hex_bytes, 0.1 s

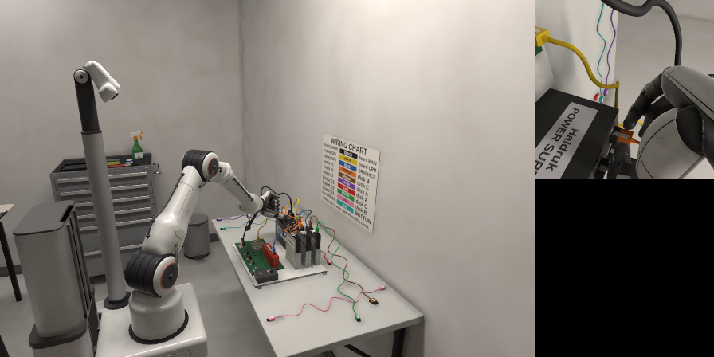R 73 666 1552, 83 47 30, -34 1 94, 10, tips 24 44 154, 25 89 156, 9 62 101, -14 58 88, -30 56 79. Base. Camera 814, 0 29 96, 100 1 0

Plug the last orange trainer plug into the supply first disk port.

7F97F97CB800800800DDB800800800800800800800800800801800814800800800800800800
